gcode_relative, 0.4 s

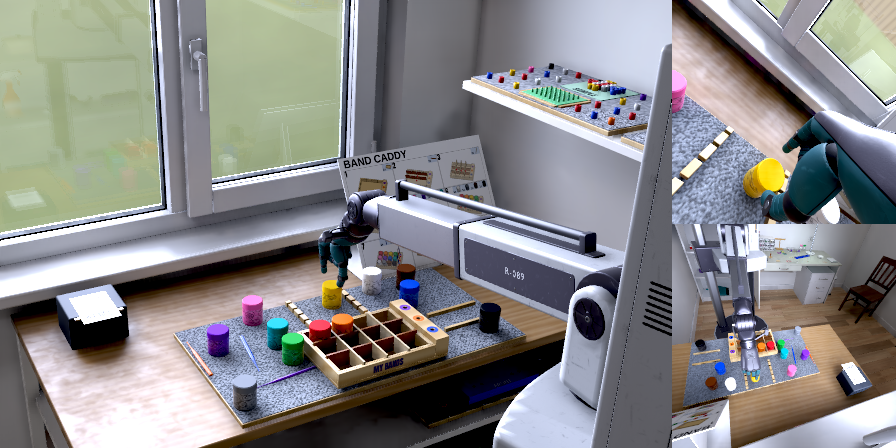R 839 -214 90, 0 1 -100, 97 -25 0, 32, tips 15 13 122, 15 83 123, 6 36 87, -8 31 78, -18 32 70. Base. Camera -386 1012 1000, 64 -65 -41, -70 -71 3

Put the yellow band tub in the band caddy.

G91 G1 X0.1 Y-0.3 Z-5.8 A0.0 B0.0 C0.0 S31.7
